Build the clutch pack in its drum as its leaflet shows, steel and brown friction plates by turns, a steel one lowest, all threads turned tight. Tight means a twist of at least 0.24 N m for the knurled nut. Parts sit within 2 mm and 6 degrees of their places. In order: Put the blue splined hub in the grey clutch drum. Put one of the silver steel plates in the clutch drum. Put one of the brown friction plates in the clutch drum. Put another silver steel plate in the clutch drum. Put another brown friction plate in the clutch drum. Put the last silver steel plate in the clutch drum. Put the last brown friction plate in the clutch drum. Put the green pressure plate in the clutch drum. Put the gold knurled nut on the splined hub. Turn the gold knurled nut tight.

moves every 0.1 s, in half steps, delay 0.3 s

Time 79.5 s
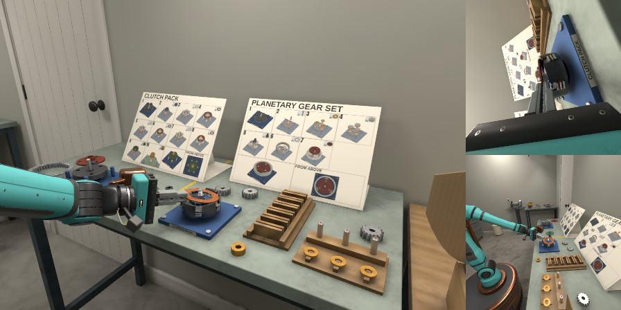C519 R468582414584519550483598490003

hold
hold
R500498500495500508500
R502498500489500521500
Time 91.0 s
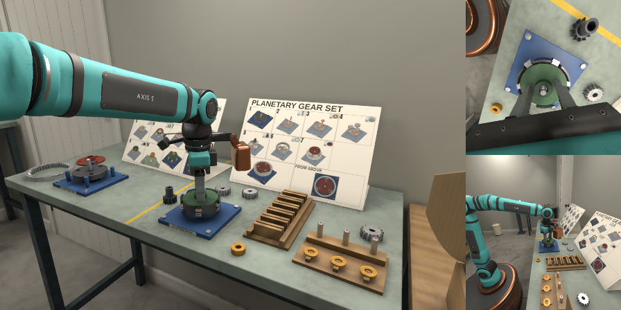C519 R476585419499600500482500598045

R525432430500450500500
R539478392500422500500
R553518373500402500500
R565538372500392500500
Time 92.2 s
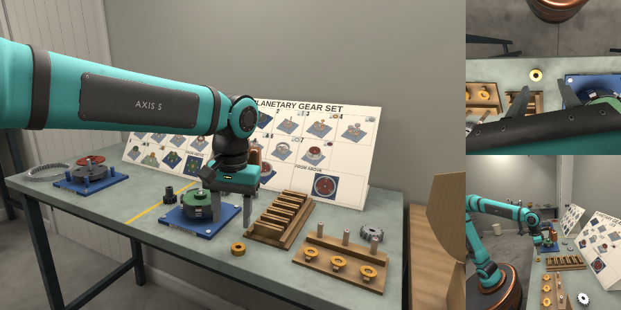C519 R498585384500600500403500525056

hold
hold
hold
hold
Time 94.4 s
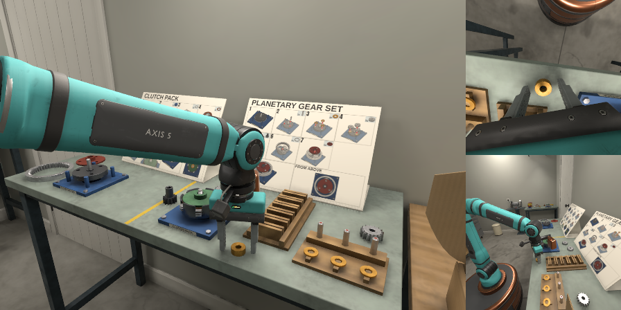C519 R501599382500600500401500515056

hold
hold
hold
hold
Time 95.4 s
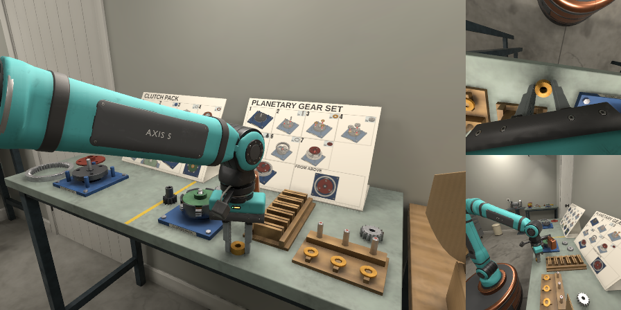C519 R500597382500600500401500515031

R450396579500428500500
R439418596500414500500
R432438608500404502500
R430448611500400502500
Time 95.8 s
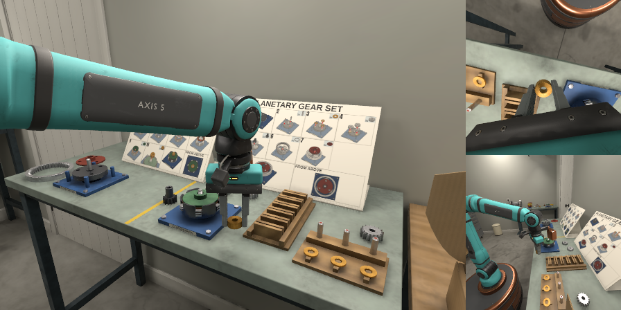C519 R498582386500600500400500502031

R428456611500400502500
R430470609500402500500
R442510592500416500500
R455548571502436500500
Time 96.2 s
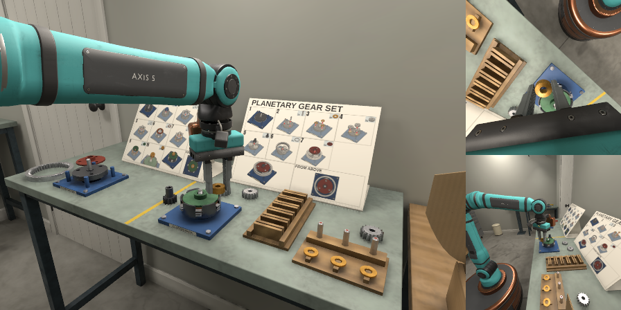C519 R487569404501600499414500448031

R473564542502462502500
R485554519
R494532506
R498518500500498500500
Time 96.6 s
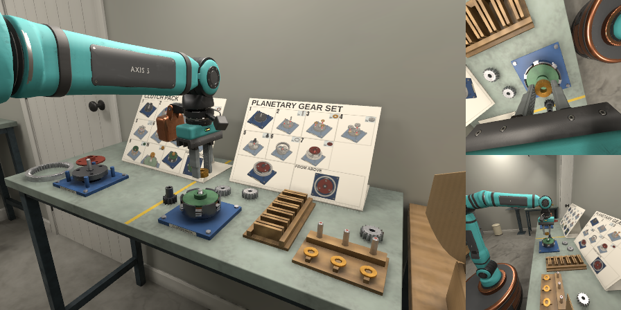C519 R478571418501600500445500417031

hold
hold
hold
R498498498
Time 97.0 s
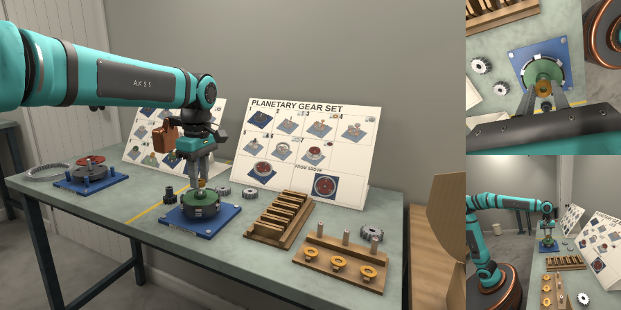C519 R477577419500600500449500414031

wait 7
R500504498
R502510496
R502516496
R500516496502500500500
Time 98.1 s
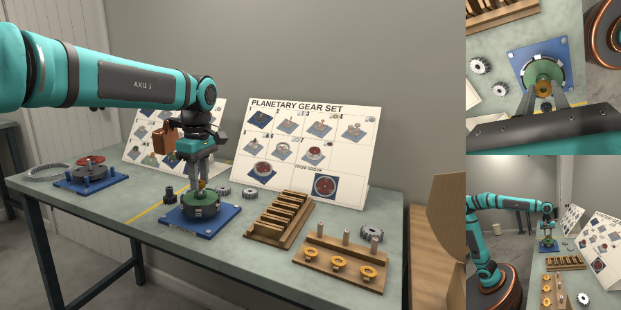C519 R477578419500600500449500414031

hold
R500504498
R500504498
hold
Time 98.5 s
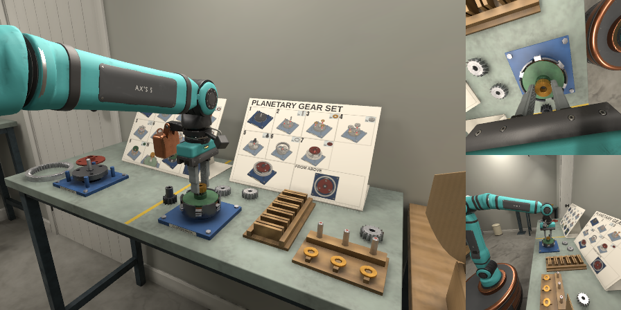C519 R477580419500600500449500414031

hold
R500504498500526500500
R500504498500558500500
R500504498500594500500
R500504498500620500500
R500504498500636500500
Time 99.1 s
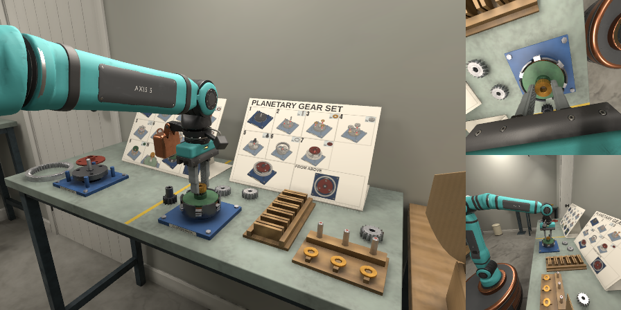C519 R477580419500600500444500417031

R500504498500644500500
R500504498500646500500
R500504498500648500500
R500504498500648500500
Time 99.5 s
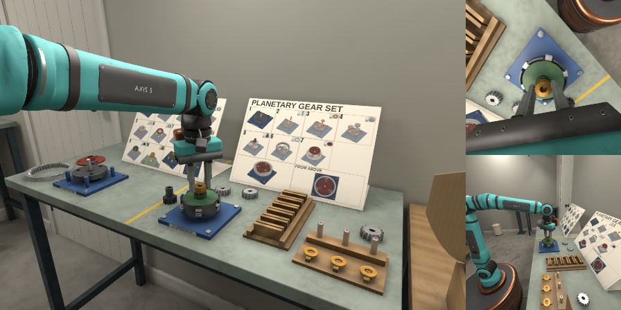C519 R477580419500600500406500466031

R500504498500650500500
R500504498500652500500
R500504500500654500500
R500504500500654500500
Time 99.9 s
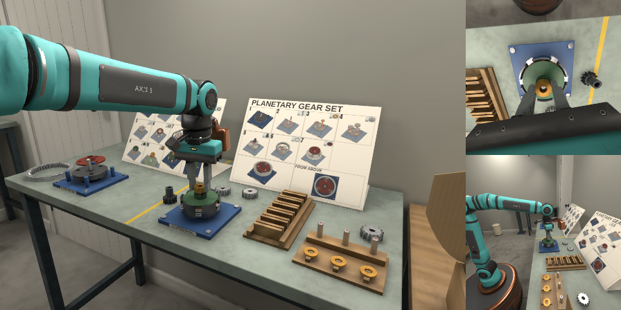C519 R477580419500600500415500553031

R500504500500654500500
R500504500500654500500
R500504500500654500500
R500504500500654500500
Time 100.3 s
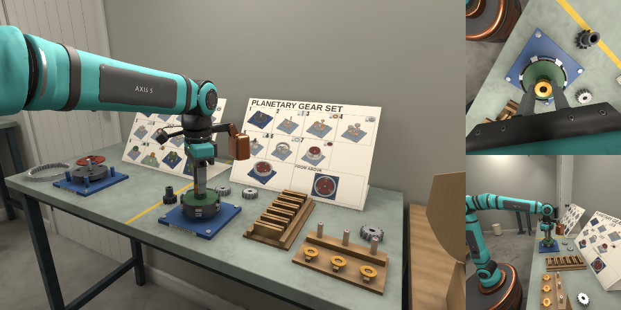C519 R477580419500600500483500598031

R500504498500654500500
R500504498500654500500
R500504498500652500500
R500504498500650500500
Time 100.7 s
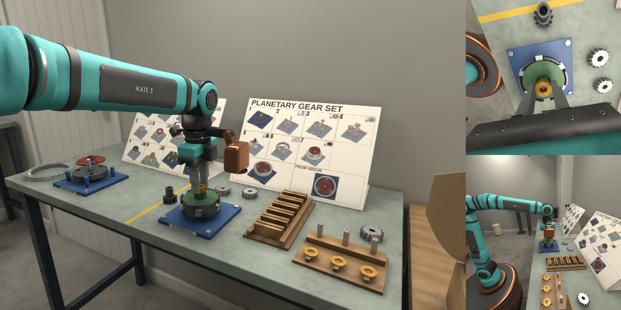C519 R477580419500600500562500579031

R500504498500638500500
R500504498500620500500
R500504498500586500500
hold
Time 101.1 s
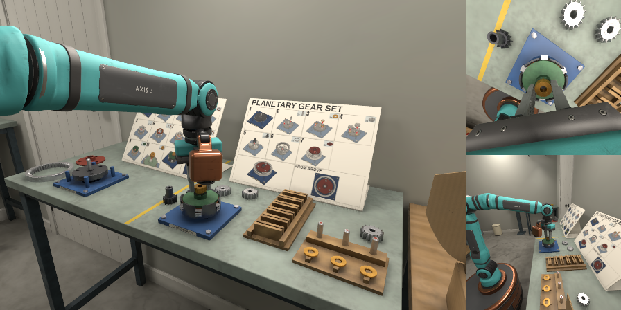C519 R477580419500600500598500519031

hold
hold
hold
hold
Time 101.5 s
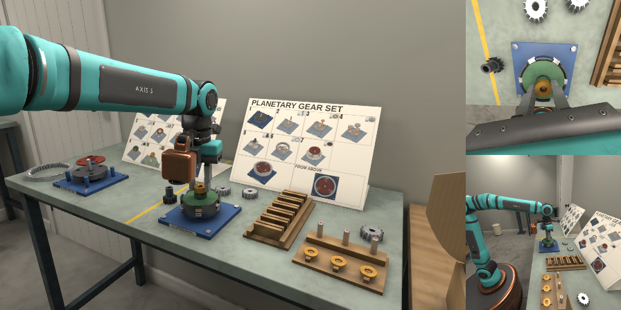C519 R477580419500600500597500474031

R500504498500502500510
R500504498500498500500
R500502498500474500500
R498496498500442500500
R498496498500406500500
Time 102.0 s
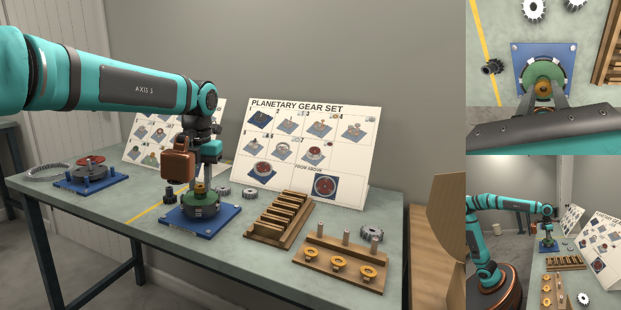C519 R477580419500600500596500472038

R498496498500378500500
R498498500500362498500
R498498498500354498500
R498498498502352500500
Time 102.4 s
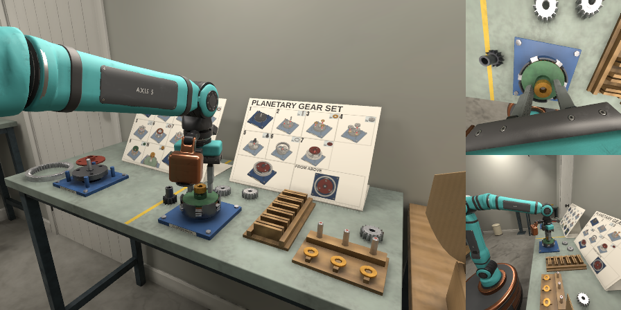C519 R477581419500600500600500505041

R498496498500350500500
R500496498500350500500
R500496500500350498500
R500498498502350500500
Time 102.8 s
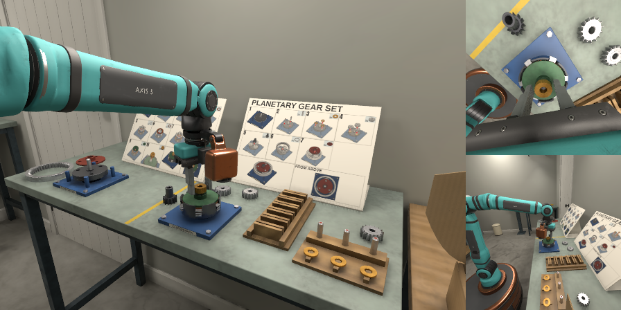C519 R477581419500600500567500574041

R498498498502350500500
R498496498500352500500
R498496498500352500500
R498496500500352500500
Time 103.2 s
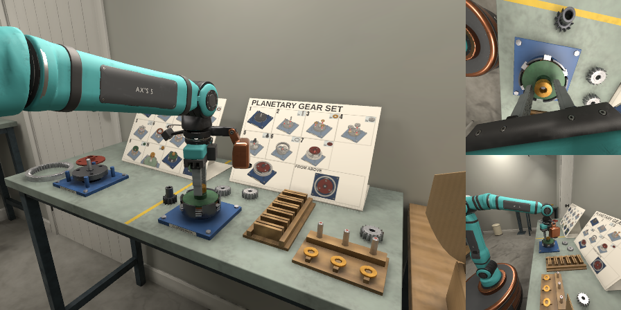C519 R477581419500600500491500600041

R500498498502350500500
R500498498502350500500
R500496498502350500500
R498496498500350500500
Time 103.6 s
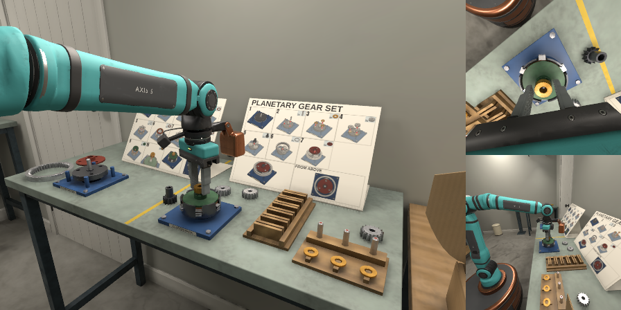C519 R477581419500600500421500561041

R498496498500350500500
R498498498500350500500
R500498498500350500500
R500498500500352500500
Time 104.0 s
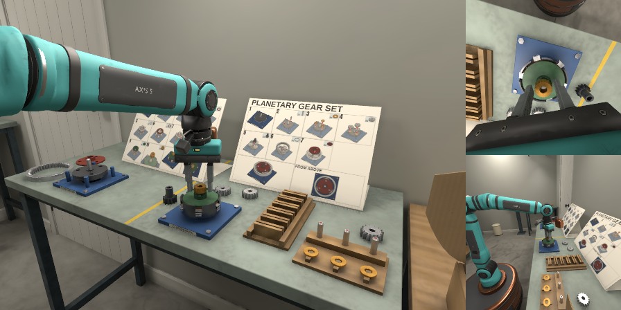C519 R477580419500600500401500483041

R500496500500352500500
R500496498500352500500
R498496498500350500500
R498496498500350500500
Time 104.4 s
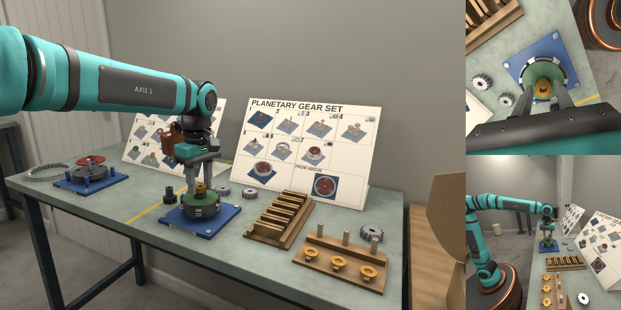C519 R477580419500600500445500417041

R498498498498352500500
R500498498498368500500
R500498498500390500479
R500498500500430500500
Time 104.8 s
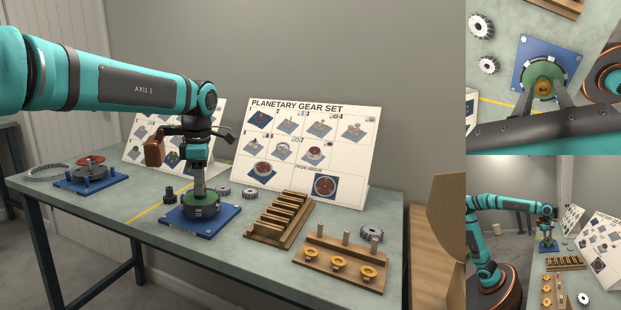C519 R477580419500600501524501403041

R498498500500468500500
R498498498500516500500
R498498498500554500500
R498498498500594500500
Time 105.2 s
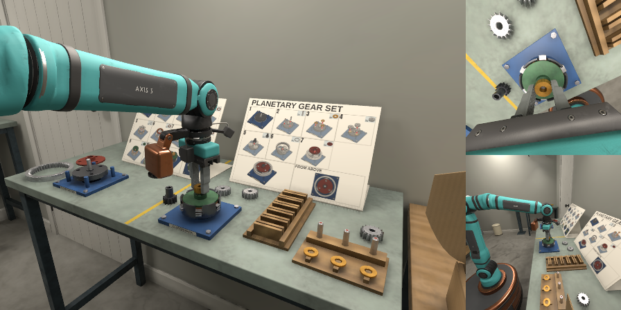C519 R477580419500600500572500431031

R498498498500622500500
R498498498500638500500
R498498498500646500500
R498498498500648500500
